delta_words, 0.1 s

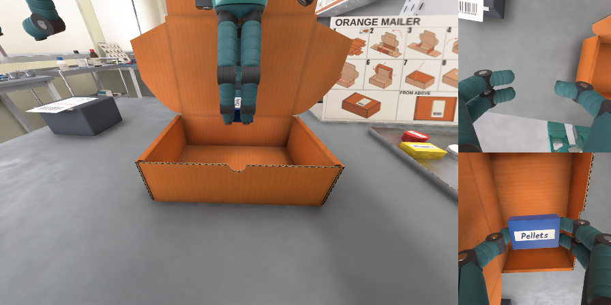R 12 66 221, 1 100 0, -4 0 -100, 55, tips 0 -36 145, 12 36 146, -12 36 147. L -247 -9 220, -3 97 26, 100 3 1, 45, tips 0 32 130, 12 -30 130, -12 -30 130. Base. Head 0 34. Camera 190, 0 57 83, 100 0 0

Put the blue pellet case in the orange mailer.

R down 12 near 1 close 15t500514497i500489498m500488498 L right 0 open 1t500501499i500500500m500500500 B500500500 E501500
